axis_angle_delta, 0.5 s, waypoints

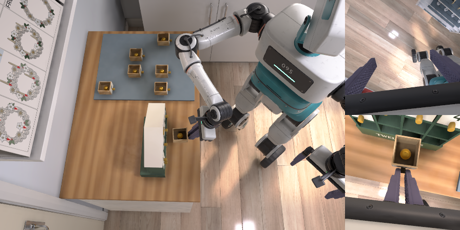R 515 -97 967, 29 -23 -93, -61 -79 1, 11. L 377 315 1184, 0 0 -100, 0 -100 0, 128. Base. Camera 801 175 2126, -23 -31 -92, -76 65 -3

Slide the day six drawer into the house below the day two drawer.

right position: 5.1 2.5 0.2; rotation: 0.24 -0.65 0.72 1.0; gripper: 0.0
left position: 0.0 0.0 0.0; rotation: -1.00 0.06 -0.02 0.1
